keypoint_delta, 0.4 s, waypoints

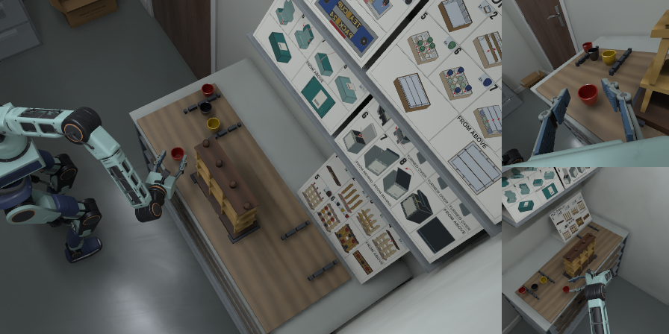R -178 1642 801, 20 38 90, 98 -1 -22, 68. Base. Camera 1744, 6 90 43, 100 -7 0

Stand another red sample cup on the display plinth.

R505561524503498501502497499 B500500500
